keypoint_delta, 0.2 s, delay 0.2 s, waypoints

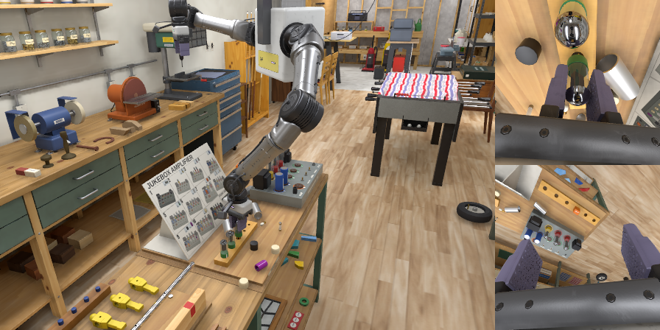R -285 180 1625, 0 100 0, -36 0 93, 94. L -50 719 1098, 0 100 0, -77 0 63, 24. Base. Camera 808, -1 41 91, 100 2 0

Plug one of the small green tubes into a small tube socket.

R500500500 L550450539520500488480500516 B501500500
